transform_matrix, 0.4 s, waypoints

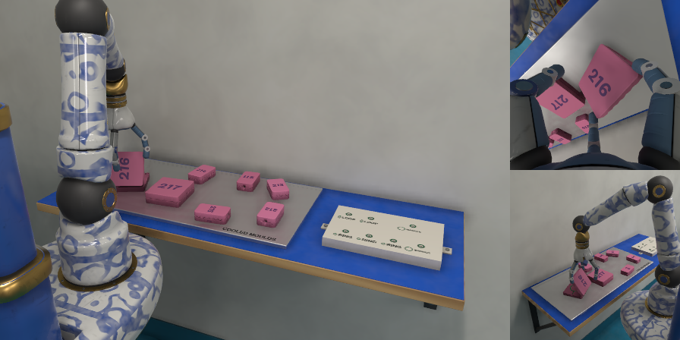R 393 171 103, -1 0 -100, 92 39 -1, 113, tips 0 -58 148, 61 31 147, -60 30 147. Base. Camera -583 -606 584, 85 33 -40, 36 -93 0
matrix: -0.393 0.919 -0.007 0.393 0.919 0.393 0.002 0.171 0.005 -0.005 -1.000 0.103; gripper: 0.113; thumb: 0.000 -0.058 0.148; index: 0.061 0.031 0.147; middle: -0.060 0.030 0.147
base: 0.000 0.000 0.000

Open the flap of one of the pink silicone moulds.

matrix: -0.393 0.918 -0.053 0.371 0.919 0.393 -0.020 0.162 0.003 -0.057 -0.998 0.113; gripper: 0.098; index: 0.050 0.029 0.149; middle: -0.048 0.028 0.148
